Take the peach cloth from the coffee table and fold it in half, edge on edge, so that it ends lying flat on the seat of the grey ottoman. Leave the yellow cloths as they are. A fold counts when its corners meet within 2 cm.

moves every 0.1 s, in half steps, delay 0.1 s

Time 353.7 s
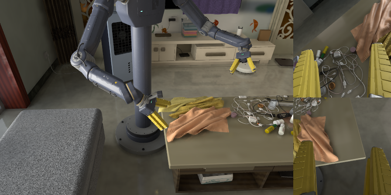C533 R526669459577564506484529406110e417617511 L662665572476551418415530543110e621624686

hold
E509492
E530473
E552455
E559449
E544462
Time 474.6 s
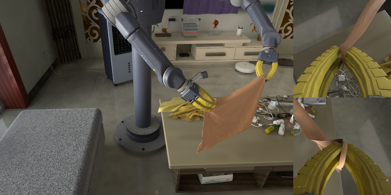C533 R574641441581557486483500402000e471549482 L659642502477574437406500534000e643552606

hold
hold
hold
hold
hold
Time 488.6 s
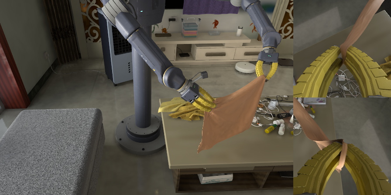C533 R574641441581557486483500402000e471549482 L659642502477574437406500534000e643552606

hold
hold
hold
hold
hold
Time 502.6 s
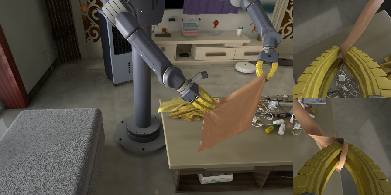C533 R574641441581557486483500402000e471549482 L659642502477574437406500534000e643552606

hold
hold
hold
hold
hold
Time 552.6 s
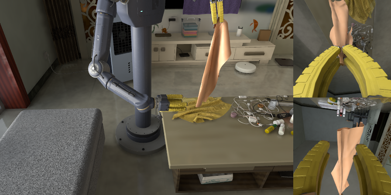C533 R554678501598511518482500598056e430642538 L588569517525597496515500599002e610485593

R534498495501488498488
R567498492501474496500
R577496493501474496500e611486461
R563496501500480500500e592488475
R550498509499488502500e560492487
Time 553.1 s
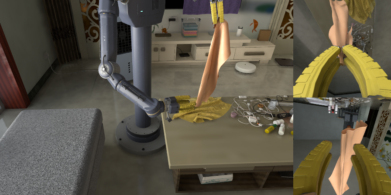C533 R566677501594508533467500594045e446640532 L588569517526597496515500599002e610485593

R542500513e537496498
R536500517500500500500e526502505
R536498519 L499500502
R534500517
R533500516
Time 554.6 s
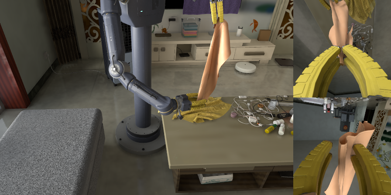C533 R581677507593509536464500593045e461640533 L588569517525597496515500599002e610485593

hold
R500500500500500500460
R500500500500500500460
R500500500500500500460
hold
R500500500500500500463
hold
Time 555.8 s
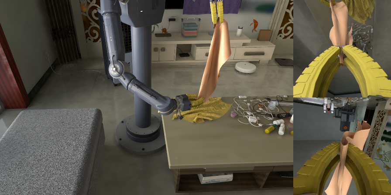C533 R581677507593509536464500593001e461640533 L588569517525597496515500599002e610485593

hold
hold
hold
hold
hold
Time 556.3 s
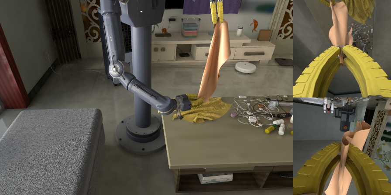C533 R581677507593509536464500593001e461640533 L588569517525597496515500599002e610485593

hold
hold
hold
hold
hold
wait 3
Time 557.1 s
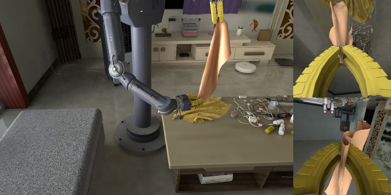C533 R581677507593509536464500593001e461640533 L588569517525597496515500599002e610485593

hold
hold
hold
hold
hold
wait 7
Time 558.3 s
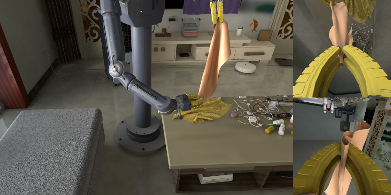C533 R581677507593509536464500593001e461640533 L588569517525597496515500599002e610485593

hold
hold
hold
hold
hold
hold
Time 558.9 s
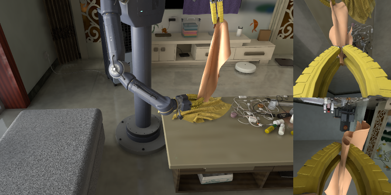C533 R581677507593509536464500593001e461640533 L588569517525597496515500599002e610485593

hold
hold
hold
hold
hold
hold
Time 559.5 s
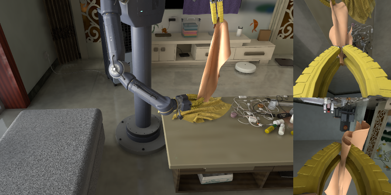C533 R581677507593509536464500593001e461640533 L588569517525597496515500599002e610485593

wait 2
R489498494495498513500 L526516516500492511500
R477496488489498524500 L550530533501484522500
R471496486488496528500 L564536542499480525500
R471496487490496528500 L558536540500478523500
R472494484489496530500e460454439 L557538537502478524500
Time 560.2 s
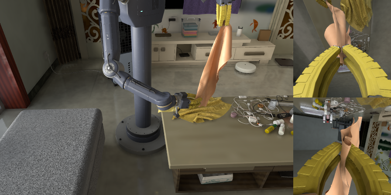C533 R576676504589527537462500592001e454637526 L598575524511599498503501600002e622492600

R471494486487496529500e466448439 L557540537501480526500
R471494486488496528500e471448443 L555546537499480525500
R471496487488496528500e480450448 L549550535496480524500
R471494485487494529500 L544556531496480524500
R471494487487494529500 L541558529496478524500
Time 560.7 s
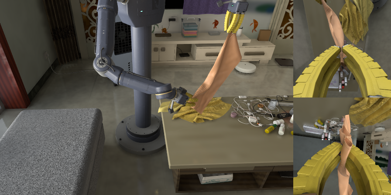C533 R568675500577554534459500591001e445623511 L612587534488599497483501599002e639506615

R471494487488496528500 L539562527494478523500
R471494487488496528500 L539564527494480523500e538564554
R471494486488496528500 L536566524494482523500e531562549
R471496486487496529500 L532568518492482523500
R472496488488496528500 L527570514491484520500
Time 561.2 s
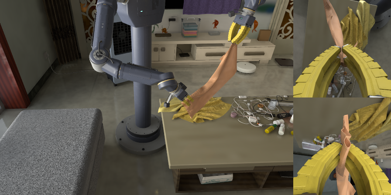C533 R560673496559575529456500590001e443610500 L623605541468594488465500594002e650524630

R473494486486496527500 L521574512491486520500
R471494486487496525500 L518576509489486519500
R473494486489496526500 L521578507488486521500
R474494489488496528500 L517576506488488521500
R475494487486496527500 L514576503489488519500
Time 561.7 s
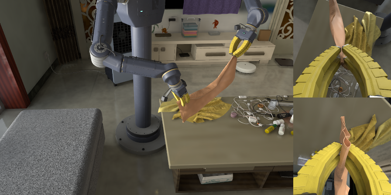C533 R552672493538590520453500588001e446600494 L628625544453584474452500588002e655545639

R473494486487496525500 L508578501489492519500
R472494488488496523500 L503578497490496518500
R476494489488498523500 L498578493490498518500e489568490
R477494488488498523500 L495578490490500518500
R477494488488496523500 L495580490490500518500
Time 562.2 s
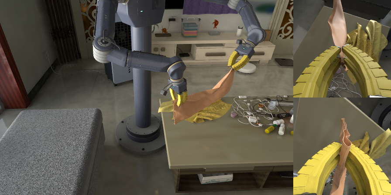C533 R545670489516598508451501587001e451593490 L630647543440572464448500586002e654565641

R476494489489496524500 L494580492490498518500
R476494489488498523500 L494578492488498517500
R477494488488498521500 L494574492488500515500
R486496493493498514500 L496546494
hold
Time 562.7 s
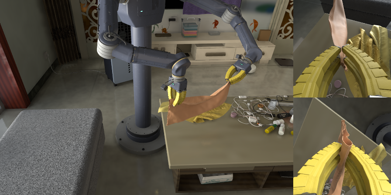C533 R539669486497600497448501586001e458587488 L628667541430557458449500586002e646586635

hold
hold
hold
hold
hold
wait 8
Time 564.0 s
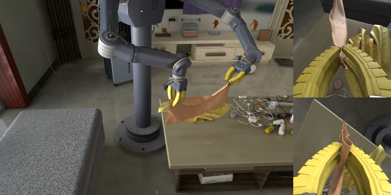C533 R539669486495600497448500585000e459586488 L628667540430558458448500586002e646588635

hold
hold
hold
hold
hold
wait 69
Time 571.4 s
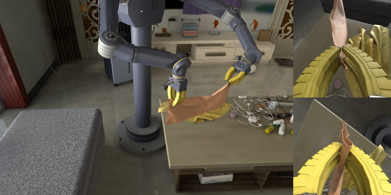C533 R539669486495600497448500586000e459586488 L628667540430558458448500586002e646588635

hold
hold
hold
hold
hold
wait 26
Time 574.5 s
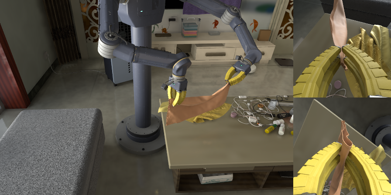C533 R539669486495600497448500586000e459586488 L628667540430558458448500586002e646588635

hold
hold
hold
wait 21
R480500503 L480502502499502502500
R457502506 L459502502499504502500
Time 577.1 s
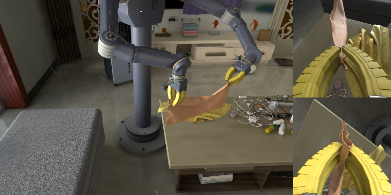C533 R539669486495600497448500586000e459586488 L628667540430558458448500586002e646588635

R442502509499502502500 L444500503500506500500
R435502509 L438502501
R425504507501502503500 L427504502500504500500
R414506508501502503500 L417504500e501500498
R410506508499502502500 L413506499502504501500
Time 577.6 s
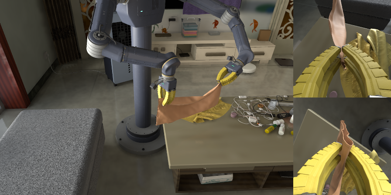C533 R523669488494600497449500586000e444585487 L613668541428557460452500588002e646589637

R408506508499504502500 L413506499
R408506508 L411504498500502500500
R408506508501502503500 L411504498499502502500
R408506508499502502500 L411504498499504502500
R408504508499504502500 L413506501500504500500
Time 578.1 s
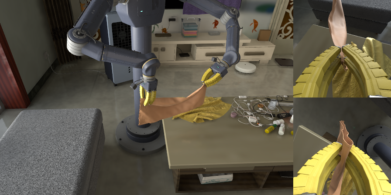C533 R498671490493600496451500587000e421582489 L589670540427557462454500589002e644590634

R406506509 L411506500
R407508510501502503500 L411506498500502500500
R409508510499504504500 L415508501500504500500e486504463
R411510513 L415510501500504500500e483504458
R408512514501504503500 L414512503500504500500e479508457
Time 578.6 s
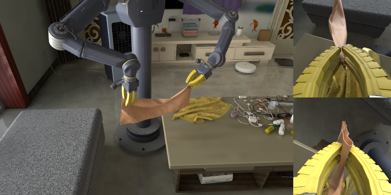C533 R473672492491599495454500589000e400578496 L565671539426557465457500590002e641592626

R410514515501504503500 L416512504500504500500e477508456
R411514517499504502500 L418514505500504500500e474508453
R412516520 L417514507500504500500e471506449
R410516519500504500500 L417516507500504500500e468506446
R410516519499504502500 L417516507500504500500e463504442
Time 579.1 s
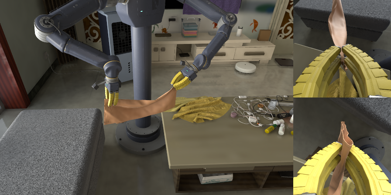C533 R448676496489599495457500590000e382571506 L541675540425557467460500592002e634594613

R410516519499504502500 L417516507500504500500e459500437
R412516520499504502500 L417516507500504500500e454496433
R410516519499504502500 L418516505500504500500
R410516519499504502500 L417516507500504500500
R410516519500504500500 L419516507500504500500
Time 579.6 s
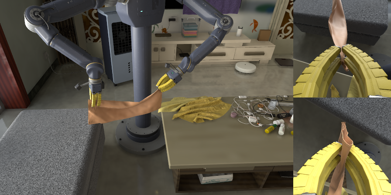C533 R424681501488599495460500592000e369563515 L518680542423557470464500593002e623595596

R412518520500504500500 L419518507500504500500
R415520523499504502500 L420520510501504498500
R417522526499504502500 L423522513501504498500
R418524528499504502500 L427526514500504500500
R421528531499504502500 L428528517500504500500
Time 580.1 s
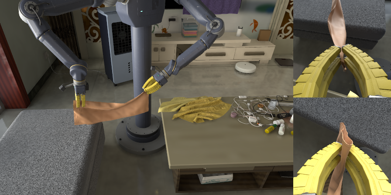C533 R400686507487599495464500593000e362556523 L496685544423557473467500595002e605595579

R423530532499504502500 L428530517
R425530533499504502500 L429530519500504500500
R427530533499504502500 L431530522500504500500
R426530535499504502500 L431530520500504500500
R424532535499504502500 L429532519500504500500e436534496
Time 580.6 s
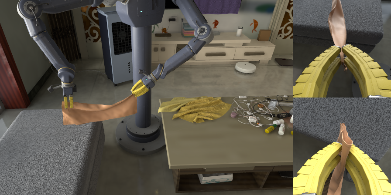C533 R379694516485599495467500595000e359554525 L477693549421557476471500596002e587602573

R426530535499504502500 L431532520501504498500e437538503
R427530533499504502500 L431530520e442538507
R429528532499504502500 L434528519498504499500
R437526528499504502500 L443526518
R444524525499504502500 L452524515500502500500e455528512
